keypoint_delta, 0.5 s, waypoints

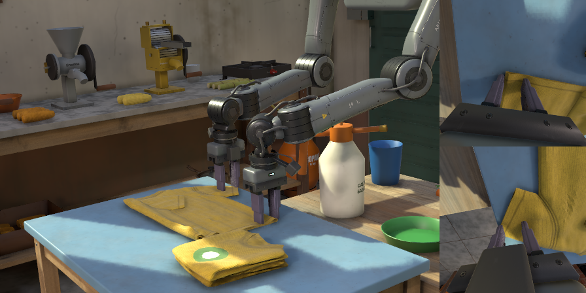R -7 542 1735, 0 100 1, -83 1 -56, 36. L 81 542 1470, 0 100 0, -83 0 -56, 36. Base. Camera 1337, -1 24 97, 100 6 0

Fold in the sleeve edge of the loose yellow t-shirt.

R501503501494500496506500504 L501503501506500503494501495 B500500500
